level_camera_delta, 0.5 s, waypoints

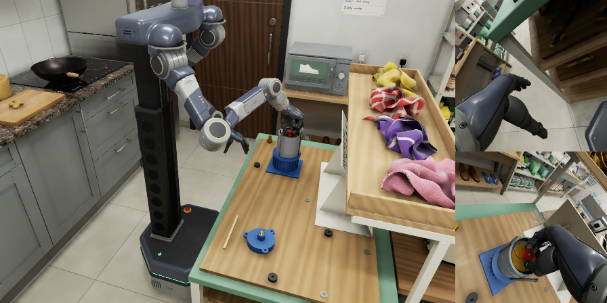R 267 656 1216, 0 100 0, 96 0 29, 18, tips 13 30 124, 24 64 125, 6 63 125, -10 41 59, -21 40 54. L 63 986 1572, 0 100 0, -100 0 1, 96, tips 15 12 123, 21 -106 124, 4 -106 125, -13 -107 122, -28 -104 102. Base. Camera 1655, 1 53 85, 100 -2 0

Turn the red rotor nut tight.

R501500501500454500507t500496500i500504500m500504500r500499502l500500501 L500500500500500500500 B500500500
